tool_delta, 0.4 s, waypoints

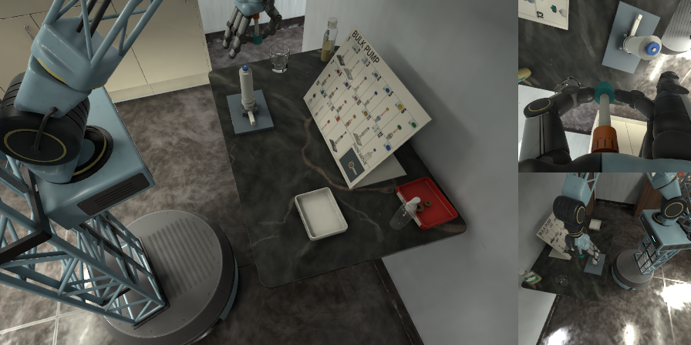R -30 569 897, 1 100 0, -90 1 -44, 27, tips 0 -27 157, 30 102 174, 0 24 160, -30 99 175. Camera 1551, -3 83 55, 100 4 0

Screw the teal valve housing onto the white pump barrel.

R523524487498500465485t500505498i500506496m500492497r500500500
